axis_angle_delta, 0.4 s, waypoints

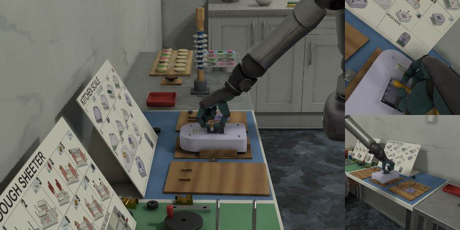R 481 155 60, 7 2 -100, 96 26 7, 0, tips 18 35 106, 19 56 108, 6 44 64, -10 41 58, -22 41 52. Base. Camera 60 1636 641, 33 -89 -33, -94 -34 -2

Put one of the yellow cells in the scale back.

position: 0.0 0.1 -0.3; rotation: -0.40 -0.27 -0.87 1.1; thumb: 0.0 0.3 -0.2; index: 0.1 -0.4 -0.2; middle: 0.0 0.0 0.0; ring: 0.0 0.0 0.0; little: 0.0 0.0 0.0
